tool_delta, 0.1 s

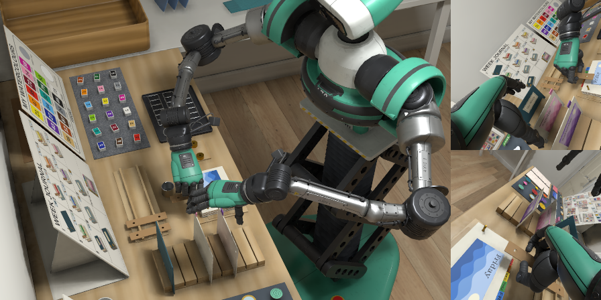R -72 1491 1347, 0 100 -5, 32 -4 -95, 10, tips 18 29 107, 18 64 108, 6 44 64, -10 41 58, -22 41 52. L -10 1347 1167, -21 98 8, 93 22 -29, 96, tips 15 12 123, 21 -106 124, 4 -106 125, -13 -107 122, -28 -104 102. Base. Camera 1553, 1 70 71, 100 -1 0

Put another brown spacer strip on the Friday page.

R545513500500501500490t499504498i501495498m500500500r500500500l501499500 L500500500 B500500500
